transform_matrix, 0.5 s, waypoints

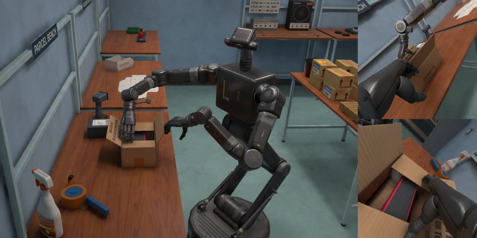R 566 -219 109, 1 2 -100, 52 85 2, 96, tips 15 -37 106, 21 130 107, 4 131 108, -13 131 104, -30 124 84. L 411 -42 160, 9 -29 -95, -44 84 -30, 60, tips 15 -9 124, 21 -85 125, 4 -84 125, -12 -83 122, -27 -84 111. Base. Camera 1333 1306 1012, -52 -74 -42, -83 56 3
right matrix: -0.852 0.523 0.014 0.566 0.523 0.852 0.019 -0.219 -0.002 0.024 -1.000 0.109; gripper: 0.096; thumb: 0.015 -0.037 0.106; index: 0.021 0.130 0.107; middle: 0.004 0.131 0.108; ring: -0.013 0.131 0.104; little: -0.030 0.124 0.084
left matrix: -0.892 -0.444 0.087 0.411 -0.449 0.844 -0.294 -0.042 0.058 -0.301 -0.952 0.160; gripper: 0.060; thumb: 0.015 -0.009 0.124; index: 0.021 -0.085 0.125; middle: 0.004 -0.084 0.125; ring: -0.012 -0.083 0.122; little: -0.027 -0.084 0.111
base: 0.000 0.000 0.000

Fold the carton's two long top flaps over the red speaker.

right matrix: -0.856 0.517 0.004 0.565 0.517 0.856 0.016 -0.219 0.005 0.016 -1.000 0.102; thumb: 0.014 -0.033 0.110; index: 0.022 0.130 0.106; middle: 0.004 0.128 0.110; ring: -0.012 0.130 0.105; little: -0.031 0.125 0.083
left matrix: -0.831 -0.557 0.001 0.457 -0.544 0.812 -0.210 -0.071 0.116 -0.175 -0.978 0.193; gripper: 0.061; ring: -0.013 -0.086 0.122; little: -0.027 -0.087 0.109
